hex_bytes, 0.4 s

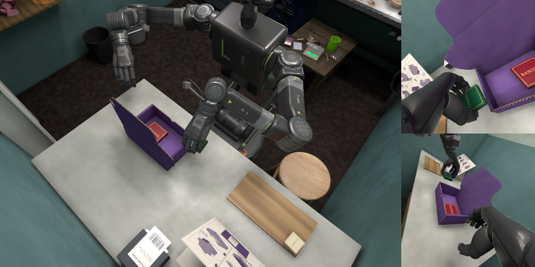R -259 792 715, 5 97 -25, 18 -25 -95, 51, tips 14 14 124, 21 80 125, 4 80 125, -12 81 122, -27 83 109. L -7 819 449, 0 100 0, 55 0 83, 49, tips 15 -13 124, 21 -77 125, 4 -77 126, -13 -78 121, -27 -72 109. Base. Camera 1804, 2 86 51, 100 -2 0

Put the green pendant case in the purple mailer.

7FA7F9800800800800765800800800800800800800800800800800800800800800CAD7F58087FA7E58BBA3F800800800800800800800800800800800800800800800800800800
